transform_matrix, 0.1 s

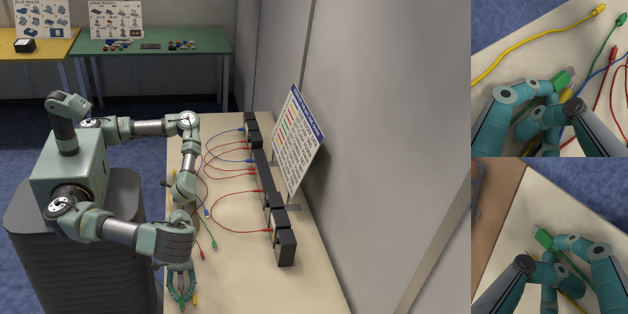R 363 -335 17, 0 -68 -73, 0 73 -68, 21, tips 0 29 102, 12 6 146, -12 6 146. L 377 154 14, -2 68 -73, -2 73 68, 13, tips 0 -28 102, 7 -1 143, -9 -2 145. Base. Camera 402 -1050 1127, 13 79 -60, 99 -13 4
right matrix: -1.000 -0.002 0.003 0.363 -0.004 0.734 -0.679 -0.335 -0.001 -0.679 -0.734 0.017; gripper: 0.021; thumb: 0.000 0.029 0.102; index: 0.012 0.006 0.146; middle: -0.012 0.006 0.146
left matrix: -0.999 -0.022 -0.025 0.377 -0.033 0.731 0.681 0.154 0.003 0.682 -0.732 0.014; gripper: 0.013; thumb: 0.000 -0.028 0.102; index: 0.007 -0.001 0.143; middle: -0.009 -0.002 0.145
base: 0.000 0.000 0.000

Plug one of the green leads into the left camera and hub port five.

right matrix: -1.000 -0.003 0.003 0.363 -0.004 0.736 -0.677 -0.336 0.000 -0.677 -0.736 0.015; gripper: 0.000; thumb: 0.000 0.028 0.102; index: -0.004 -0.002 0.136; middle: 0.005 -0.002 0.135
left matrix: -0.999 -0.022 -0.025 0.377 -0.033 0.731 0.682 0.154 0.004 0.682 -0.731 0.014; gripper: 0.000; index: -0.005 0.001 0.137; middle: 0.003 -0.001 0.139
